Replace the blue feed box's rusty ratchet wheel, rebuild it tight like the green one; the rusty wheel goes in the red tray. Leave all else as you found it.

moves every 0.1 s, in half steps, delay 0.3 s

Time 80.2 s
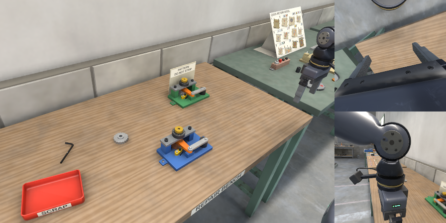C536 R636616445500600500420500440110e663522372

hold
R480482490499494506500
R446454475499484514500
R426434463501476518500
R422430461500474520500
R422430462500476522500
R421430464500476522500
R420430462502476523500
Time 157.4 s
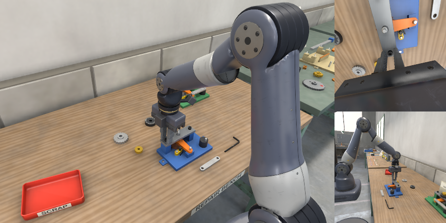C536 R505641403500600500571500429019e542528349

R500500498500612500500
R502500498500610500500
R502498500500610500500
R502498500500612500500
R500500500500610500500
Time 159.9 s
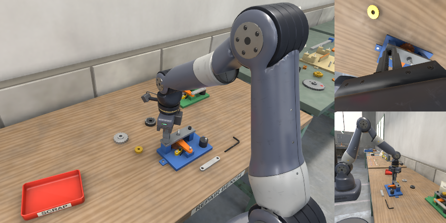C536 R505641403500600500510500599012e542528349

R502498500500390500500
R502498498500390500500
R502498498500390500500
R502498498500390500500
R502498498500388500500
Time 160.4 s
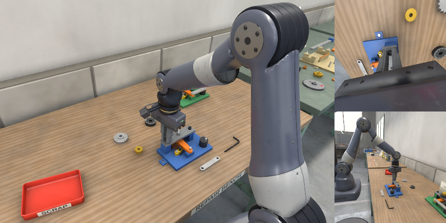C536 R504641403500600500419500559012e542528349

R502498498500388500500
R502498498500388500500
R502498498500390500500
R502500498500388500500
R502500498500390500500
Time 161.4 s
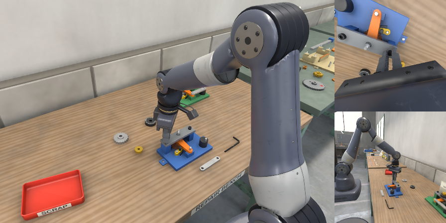C536 R504641403500600500488500401012e542528349

R502498500500390500500
R502498500500390500500
R502498500500388500500
R502500500500388500500
R502500500500390500500
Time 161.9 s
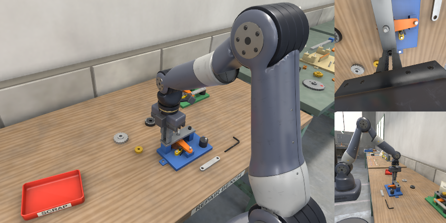C536 R504641403500600500580500440012e542528349

R502500500500396500500
R502500500500434500500
R502500500500476500500
hold
hold
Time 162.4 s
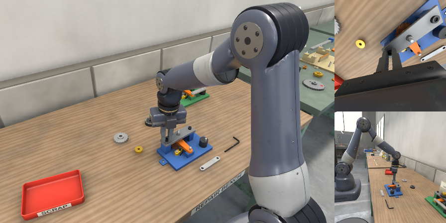C536 R504641403500600500594500533012e542528349

R502500500500546500510
R502500500500594500507
R502498500500610500500
R502498498500612500500
R500498498500612500500
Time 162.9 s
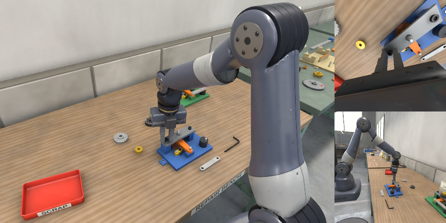C536 R505641403500600500599500515021e542528349

R500500500500610500500
R500500500500610500500
R502500498500612500500
R502498498500612500500
R502498500500610498500
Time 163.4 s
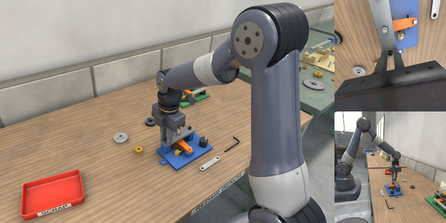C536 R504641403500600500563500422019e542528349

R502498500500610498500
R500500498500610500500
R500500498500610500500
R502500500500612500500
R502498500502612500500
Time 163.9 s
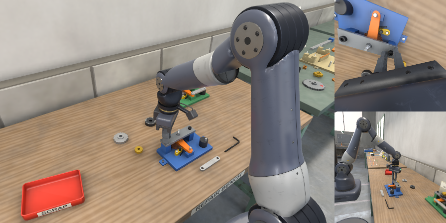C536 R505641403500600500473500404019e542528349

R502498500502612500500
R500498498500610500500
R500500498500610500500
R502500500500612500500
R502500500500612500500
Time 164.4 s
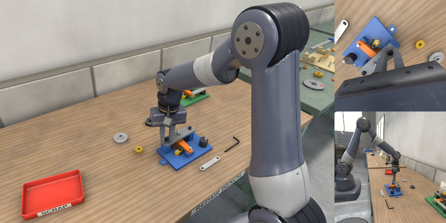C536 R505641403500600500401500485019e542528348

R502498500500610500500
R500498498502610500500
R500500498502610500500
R502500498500612500500
R502498500500612500500
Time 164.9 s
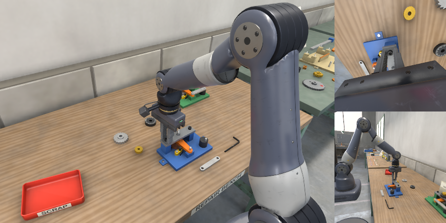C536 R505641403501600500437501578019e542528349

R500498500500612500500
R500500500500612500500
R502500500502596500481
R502498498502520500500
R502498498500436500500
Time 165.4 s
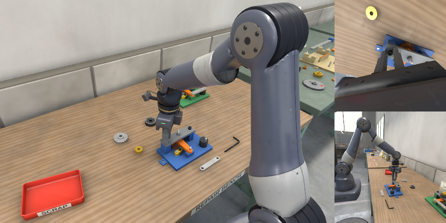C536 R504641403500600499536500593019e542528349

R502498500500394500500
R502498500500388500500
R502498500500390500500
R502498500500390500500
R502498500500388500500
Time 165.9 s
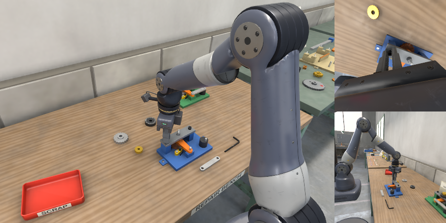C536 R504641403500600500521500598012e542528349

R502498500500390500500
R502498500500390500500
R502498500500390500500
R502498498500388500500
R502498498500388500500
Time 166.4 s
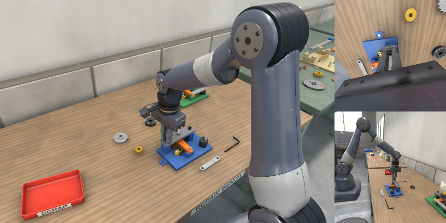C536 R504641403500600500420500560012e542528349

R502498498500388500500
R502498498500388500500
R502498500500390500500
R502498500500388500500
R502498500500390498500
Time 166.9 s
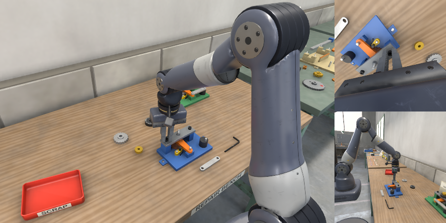C536 R504641403500600500408500460012e542528348

R502498500500388500500
R502498500500390500500
R502498500500388500500
R502498500500388500500
R502498500500388500500
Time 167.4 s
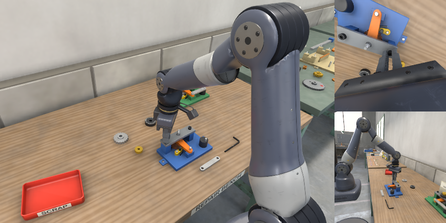C536 R504641403500600500478500403012e542528349

R502498500500388500500
R502498500500388500500
R502498500500388500500
R502498500500390500500
R502498500500390500500
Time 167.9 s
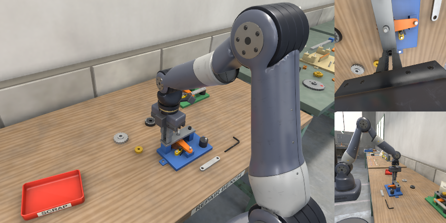C536 R504641403500600500580500440012e542528349

R502498500500398500500
R502498500500436500500
R502498500500476500500
hold
hold
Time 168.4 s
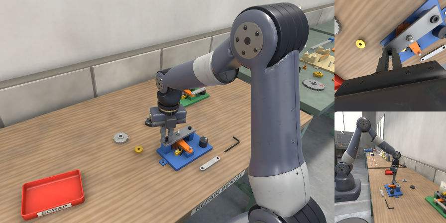C536 R504640403500600500595500533012e542528349

R502498500500546500510
R502498500502592500507
R502498498502610500500
R502500498500610500500
R500500498500612500500
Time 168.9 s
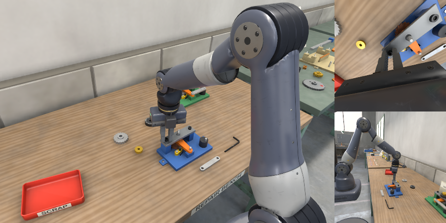C536 R504640403500600500599500514019e542528349

R500500500500612500500
R502498500500612500500
R502498500500610500500
R502500498500612500500
R500500498500610500500
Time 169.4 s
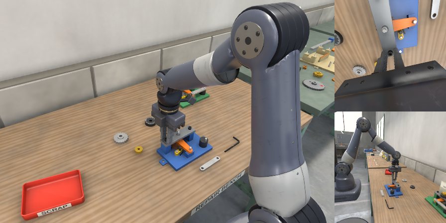C536 R504640403500600500562500422019e542528348

R500498498500612500500
R502498500500612500500
R502500500500610500500
R502500500500610500500
R500498498500612500500
